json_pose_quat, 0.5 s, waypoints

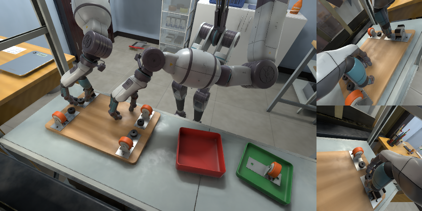R 826 -167 759, 0 2 -100, 87 -50 -1, 23, tips 21 35 153, 34 79 154, 8 78 153. L 731 16 747, 1 -1 -100, -98 20 -1, 40, tips 21 -30 152, 33 -89 154, 9 -92 154. Base. Camera 1033 414 1253, -58 -43 -69, -65 76 7
{"right": {"position": [0.826, -0.167, 0.759], "rotation": [0.007, -0.866, -0.500, -0.006], "gripper": 0.023, "thumb": [0.021, 0.035, 0.153], "index": [0.034, 0.079, 0.154], "middle": [0.008, 0.078, 0.153]}, "left": {"position": [0.731, 0.016, 0.747], "rotation": [0.000, -0.632, 0.775, -0.006], "gripper": 0.040, "thumb": [0.021, -0.030, 0.152], "index": [0.033, -0.089, 0.154], "middle": [0.009, -0.092, 0.154]}, "base": [0.000, 0.000, 0.000]}

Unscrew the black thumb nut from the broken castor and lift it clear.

{"right": {"position": [0.825, -0.167, 0.755], "rotation": [0.000, -1.000, 0.023, 0.003], "gripper": 0.028, "thumb": [0.022, 0.033, 0.153], "index": [0.034, 0.082, 0.155], "middle": [0.009, 0.081, 0.154]}, "left": {"position": [0.730, 0.017, 0.736], "rotation": [0.001, -0.632, 0.775, -0.002], "gripper": 0.046, "thumb": [0.021, -0.025, 0.153], "index": [0.033, -0.092, 0.155]}}
